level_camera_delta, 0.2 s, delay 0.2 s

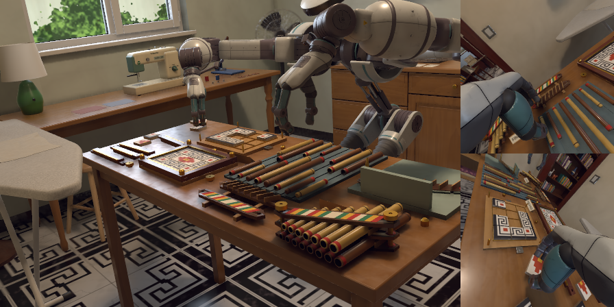R -154 401 1697, -1 100 1, 0 1 -100, 46, tips 21 25 153, 30 91 154, 6 91 154. L 138 288 1093, 0 100 0, 83 0 56, 58, tips 22 -19 153, 30 -97 155, 6 -97 155. Base. Camera 1265, -3 31 95, 99 10 0

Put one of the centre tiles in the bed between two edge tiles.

R574500421500457500485t500510498i500494499m500496499 L500500500500500500499t500500500i500500500m500500500 B500500500
